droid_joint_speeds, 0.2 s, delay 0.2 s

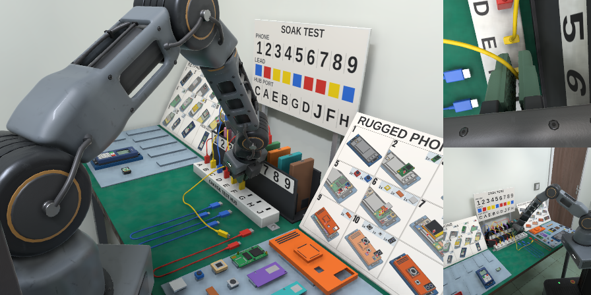R joints 34 51 93 62 26 -126, 563 -253 875, 52 12 -84, 54 -82 21, 8. Torso joints 548. Base. Camera -269 -231 1307, 92 3 -39, 3 -100 0

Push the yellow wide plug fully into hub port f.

[0.07, -0.23, 0.22, -0.18, 0.06, 0.09, 0.66, 0.002, 0.000, 0.000, 0.00]
